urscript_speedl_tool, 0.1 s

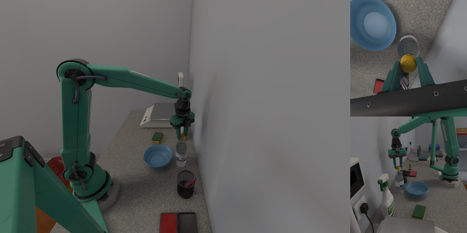R 35 392 469, 0 100 0, 84 0 54, 30. Camera 610, 0 51 86, 100 0 0

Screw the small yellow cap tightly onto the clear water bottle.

speedl(in_tool([-0.001, 0.001, 0.003, 0.04, 0.01, 1.76]), a=5)
rq_move(208)
